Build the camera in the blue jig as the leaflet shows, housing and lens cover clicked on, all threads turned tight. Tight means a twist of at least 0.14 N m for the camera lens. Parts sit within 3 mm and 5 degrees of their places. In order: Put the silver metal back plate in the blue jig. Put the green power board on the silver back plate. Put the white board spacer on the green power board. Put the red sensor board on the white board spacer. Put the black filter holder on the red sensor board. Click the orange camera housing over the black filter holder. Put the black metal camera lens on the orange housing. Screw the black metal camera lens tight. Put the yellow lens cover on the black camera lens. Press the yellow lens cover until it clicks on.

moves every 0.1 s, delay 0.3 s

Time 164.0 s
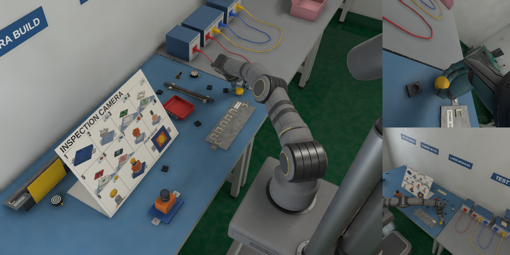C548 R548765543500600500587500548030t512517604i519558605m504559605e559691462

R456485427
R456488425
R457489424
R458489423
R459489423
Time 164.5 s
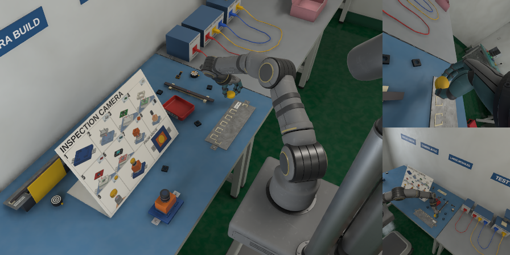C548 R536754523500600501587500549030t512517604i519558605m504559605e559669456

R460489422
R461488421
R462488421
R463488420
R463489420
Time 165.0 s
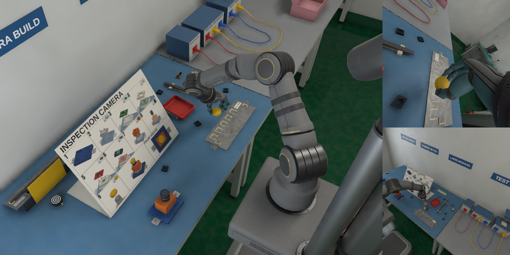C548 R520750494500600501587500549030t512517604i519558605m504559605e554658447

R463489420
R463489421
R463489422
R463490422
R463490422
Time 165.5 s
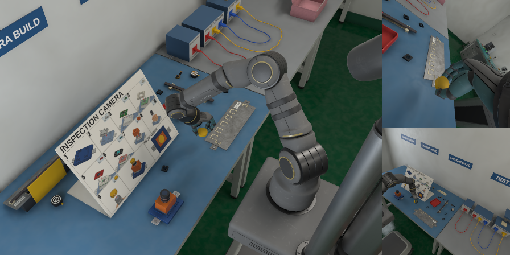C548 R506746464500600501587500549030t512517604i519558605m504559605e547653438

R462490422t503521495i498487497
R461491423
R460493423
R461497426
R468504437
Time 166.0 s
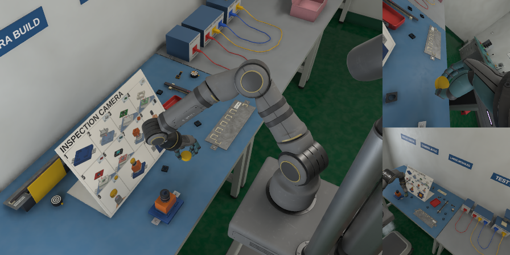C548 R492742435500600501587500549030t512517604i519558605m504559605e536654430

R476511452
R486512471
hold
hold
Rt501520494
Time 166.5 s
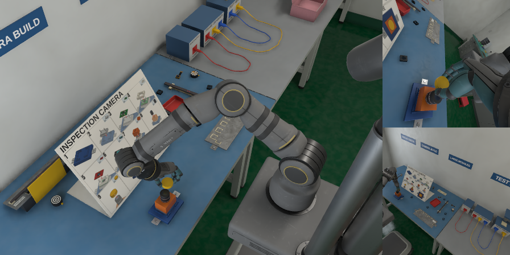C548 R479742408500600500587499549030t513517605i518559605m504559605e522662420

hold
hold
hold
hold
R501499502t500520495
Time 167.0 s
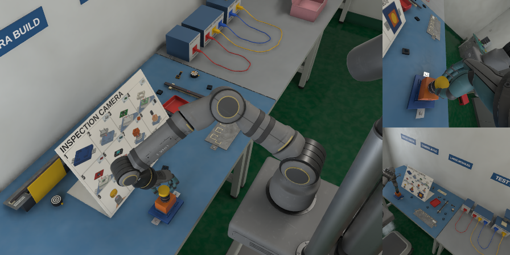C548 R477744404500600500587500549030t513517604i518559605m504559605e520664418

hold
hold
hold
hold
hold
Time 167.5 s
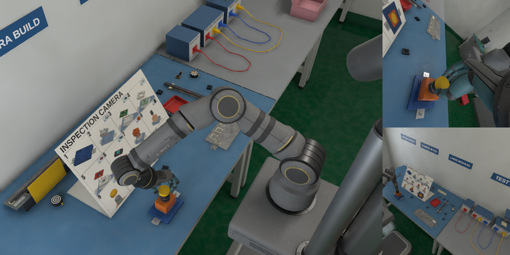C548 R477744405500600500587500549030t513517604i518559605m504559605e520664418

hold
hold
R501503500
R501507500
R501510500
R501511500
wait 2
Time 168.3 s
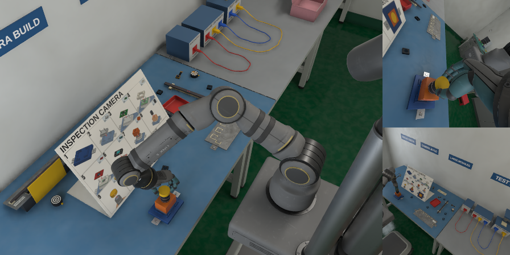C548 R477745405500600500587500549030t512517604i518559605m504559605e520664418

hold
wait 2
Rt500510498i500493498m500496498
Rt500501500i500499500m500499500
Rt500499500i500501500m500501500
R500500501t500499500i500502500m500502500
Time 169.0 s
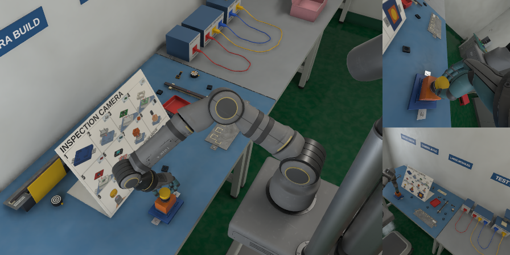C548 R477747405500600500587500549030t512517604i518559605m504559605e519666418

Rt500498500i500502500m500502500
Rt500498500i500502500m500503500
Rt500496500i500504500m500504500
Rt500498500i500504500
Rt501500500
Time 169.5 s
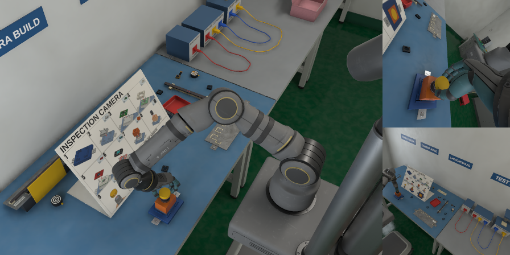C548 R477747404500600500587500549035t512514604i518561606m503562605e519666418

hold
R500496500
R500490499
R500487499
R500489499
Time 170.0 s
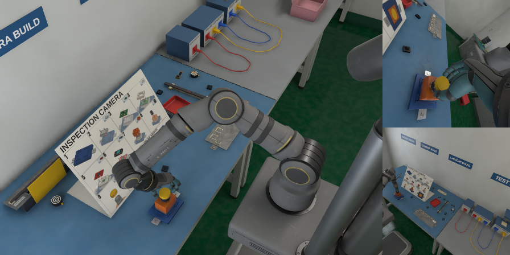C548 R477747405500600500587500549041t513512604i518566606m503566605e519666418

hold
hold
hold
hold
Rt500506500i500494500m500494500
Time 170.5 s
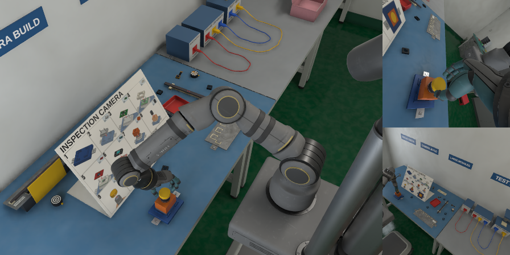C548 R477744404500600500587500549041t513513604i518566606m503566605e520664418

Rt500512500i500488500m500488500
Rt500512500i500489500m500489500
Rt501512498i499492498m500496499
Rt500499500i500497500m500498500
Rt500501500i500499500m500499500
Rt501517494i500487496m500492497
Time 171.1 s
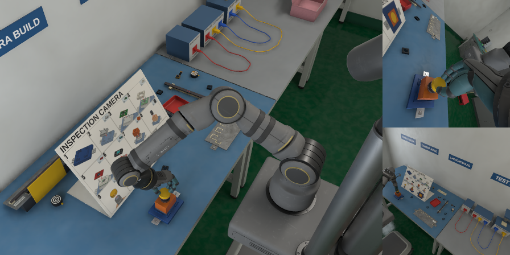C548 R477744404500600500587500549019t513523604i518555606m503555606e520664418

Rt500500501i500499500m500499500
Rt500507498i500495498m500497499
Rt499492503i500507502m500503502
R501501501m500502501
R501502501
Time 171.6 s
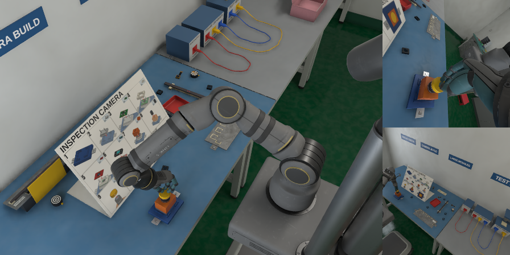C548 R477744404500600500587500549005t513532603i518548604m503551604e520664418

R501504501
R500506501
R500507501
R500509501
R500511501
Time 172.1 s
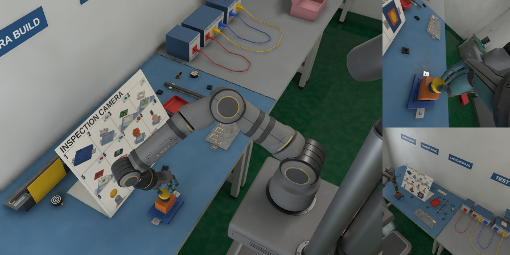C548 R477745404500600500587500549014t512526605i518553605m503553605e520664418

R500513500
R500513500
hold
hold
Ri500501501
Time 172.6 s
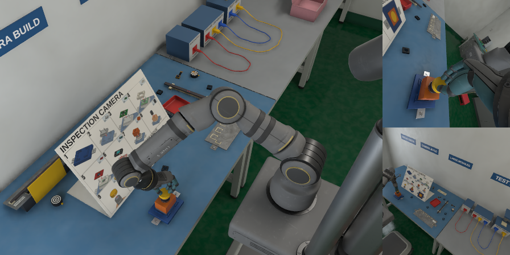C548 R477745404499600500587500549014t513526605i518553605m503553605e520665418

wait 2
R500505500t500493500i500508501m501507501
R500498500t501486499i500516500m501514501
R500496500t501480499i499521499m501520500
Rt500481499i499522499m500519500
Rt500494500i500511499m500511499
Rt499502501i500498501m499499500
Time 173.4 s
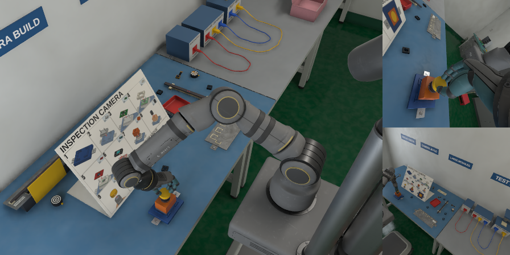C548 R477745404500600500587500549028t513519604i518558605m504560605e520665418

R500499501i501493501m499494500
R500500501
R500503501i500497500
R501507501
R501510501
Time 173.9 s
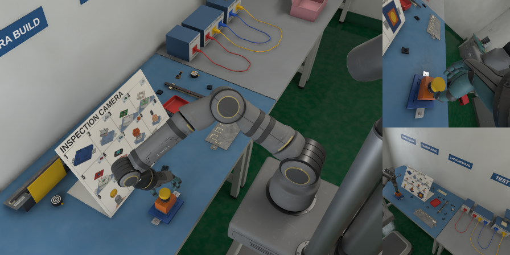C548 R477744404500600500587500549047t512510604i518569605m503569605e520664418

R501510502
R501508502
hold
hold
hold
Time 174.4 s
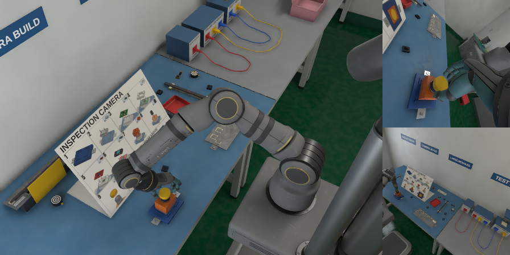C548 R477747404500600500587500549045t512511605i518568605m503568605e519665418

hold
Rt500504500i500495500m500495500
hold
Rt500504500i500495500
Rt500504500i500495500m500496500
Rt500504500i500495500m500496500
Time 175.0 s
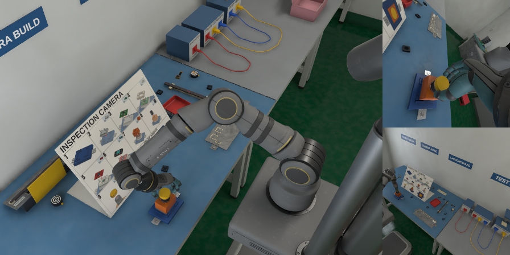C548 R477748404500600500587500549040t512512605i517565605m503565605e519666418

Rt500499500i500495500m500496500
Ri500501500m500496501
Rt500505499i500498499m501500500
Rt501514497i500493498m500499499
Rt501516497i500490498m500497498
R501498500m500495498
R501496501
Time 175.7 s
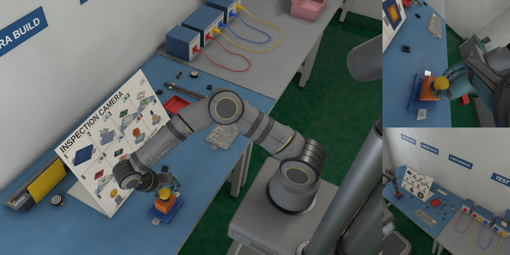C548 R477748404500600500587500549033t512515605i518560605m504560605e519666418

R501495501i499490498
hold
Rt501514497
Rt501516497i499489498m500495499
Rt501518496i500488497m500494499
Rt502519496i500487497
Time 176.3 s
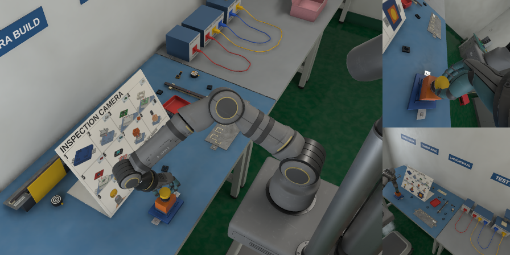C548 R477747404500600500587500549030t513517604i518560605m503560605e519665418

hold
Rm501494498
hold
R500500500
R500502500
R500503500
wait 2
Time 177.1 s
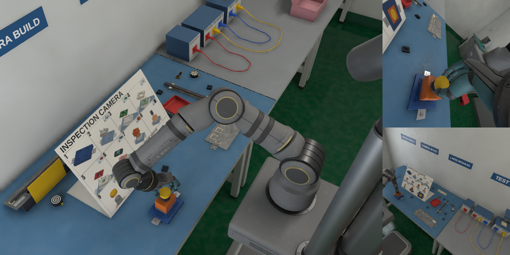C548 R477747404500600500587500549030t513517604i519559606m504560605e519665418

hold
Rt501509498i499493498m500497499
Rt500501500i500500501m500500501
Rt500499500i500501500m500501500
Rt500499500i500502500m500502500
Rt500498500m500502500
Rt500498500i500503500m500503500
Rt500493500i500508500m500508500
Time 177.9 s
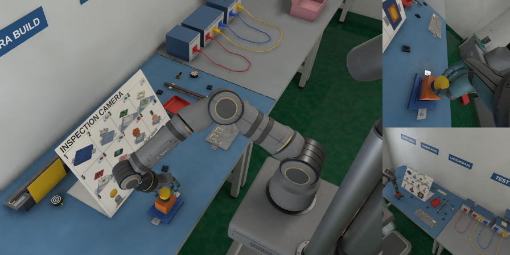C548 R477748404500600500587500549034t513515605i519561606m504561605e519666418

Rt500495500
Ri499505500
hold
hold
hold
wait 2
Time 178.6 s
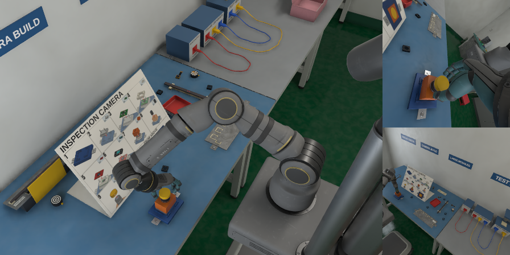C548 R477748404500600500587500549048t513509605i518569606m504570606e519666418

hold
R501487501t500495500i500505500m500505500e504496503
R502474500t500489500i500511500m500511500
R506460498
R511453494i500506499
R517449491
R520450489
R517463491
hold
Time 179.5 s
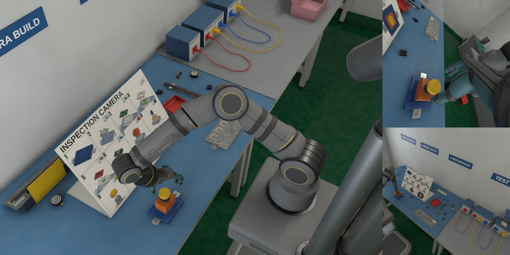C548 R479739404500600500587500549068t513499605i518580606m503580606e522661419

hold
R501497500
hold
hold
hold
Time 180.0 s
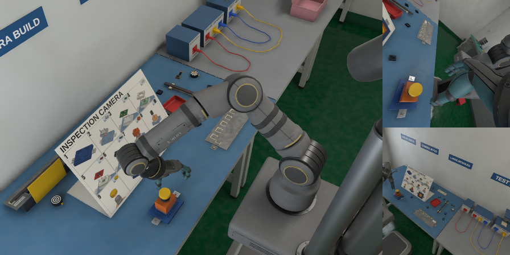C548 R484726400500600500587500549070t513498605i518581605m503580606e529653418

hold
hold
hold
hold
hold
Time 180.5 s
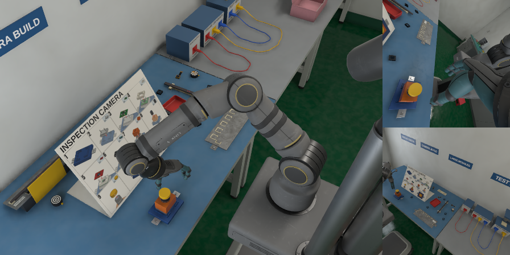C548 R484725400500600500587500549070t513498605i518581605m503580606e529653418

hold
hold
hold
hold
hold
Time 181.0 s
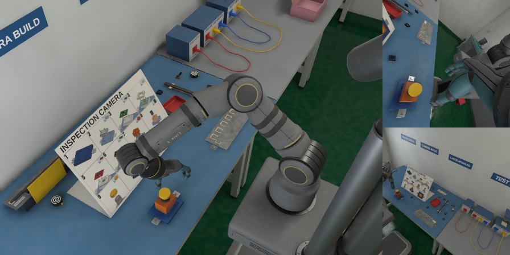C548 R484725400500600500587500549070t513498605i518581605m503580606e529653418

done
